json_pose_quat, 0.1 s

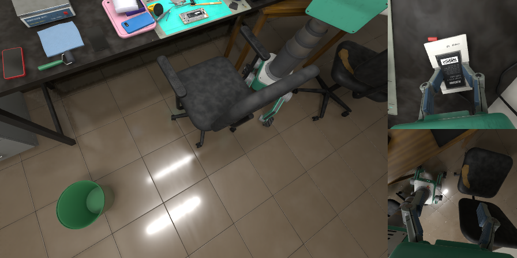R 355 -295 544, 0 0 -100, 0 -100 0, 101. L 40 931 285, 0 0 -100, 5 100 0, 41. Base. Camera -1079 294 895, 32 6 -94, 45 -89 10
{"right": {"position": [0.355, -0.295, 0.544], "rotation": [0.001, -1.000, -0.001, 0.000], "gripper": 0.101}, "left": {"position": [0.040, 0.931, 0.285], "rotation": [0.002, -0.025, -1.000, 0.000], "gripper": 0.041}, "base": [0.000, 0.000, 0.000]}

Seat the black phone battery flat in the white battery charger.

{"right": {"position": [0.355, -0.294, 0.544]}, "left": {"position": [0.040, 0.932, 0.286], "gripper": 0.052}}
